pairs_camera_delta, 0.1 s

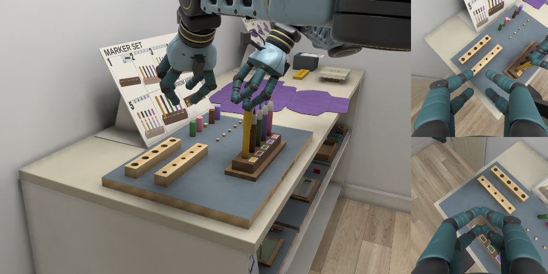R 84 -80 895, -52 85 10, -40 -35 85, 0, tips 19 -5 131, 19 7 131, -19 10 132, -19 -3 130. L -42 -87 773, -19 58 79, 95 -9 30, 19, tips 19 18 131, 19 -18 131, -19 -18 131, -19 18 131. Base. Camera 456, 3 -93 -37

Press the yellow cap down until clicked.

R: position x=-1 y=+8 z=+4 rotation rx=+0.0 ry=+0.1 rz=-0.2 thumb thumb_x=+0 thumb_y=+5 thumb_z=-2 index index_x=+0 index_y=-6 index_z=-3 middle middle_x=+0 middle_y=-7 middle_z=-2 ring ring_x=+0 ring_y=+4 ring_z=-1 | L: position x=-1 y=+0 z=+1 rotation rx=+0.0 ry=+0.0 rz=-0.1 grip=-1 index index_x=+0 index_y=+0 index_z=+0 middle middle_x=+0 middle_y=+0 middle_z=+0 ring ring_x=+0 ring_y=+0 ring_z=+0 | base forward=+0 left=+0 turn_left=+0.0
